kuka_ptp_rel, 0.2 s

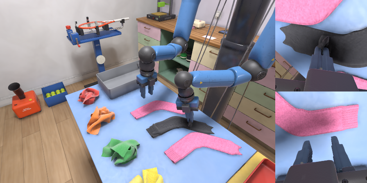R joints -16 9 98 0 -107 -74, 472 -100 102, 0 0 -100, 100 0 0, 40. L joints -25 0 95 -11 -109 53, 370 122 38, -15 26 -95, 48 -82 -30, 2. Torso joints 757. Base. Camera 850 402 607, -42 -66 -62, -83 56 -3

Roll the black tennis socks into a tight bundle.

L: PTP_REL {A1 -0.17, A2 0.25, A3 -0.65, A4 -0.28, A5 0.02, A6 0.17}
L: GRIP(0.0)
